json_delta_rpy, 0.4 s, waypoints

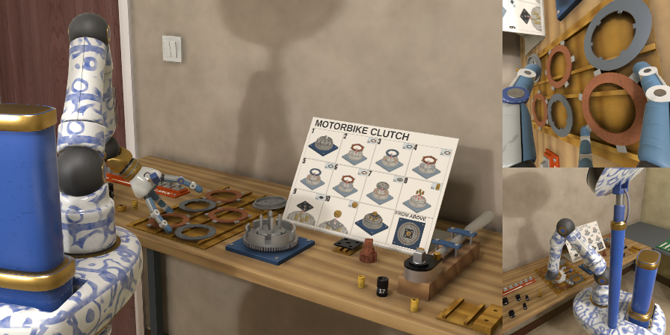R 425 -91 42, 25 -68 -69, -24 64 -73, 142, tips 0 -78 148, 71 38 147, -71 38 147. Base. Camera -1280 -765 693, 92 25 -28, 26 -96 0

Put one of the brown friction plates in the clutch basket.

{"arm": {"position": {"x": -1.4, "y": -4.9, "z": 27.1}, "rotation": {"roll": 0.0, "pitch": 0.1, "yaw": -0.9}, "grip": 0.90, "thumb": {"thumb_x": 0.0, "thumb_y": 0.2, "thumb_z": 0.1}, "index": {"index_x": -7.2, "index_y": -1.7, "index_z": 2.3}, "middle": {"middle_x": 6.9, "middle_y": -1.1, "middle_z": 2.1}}}
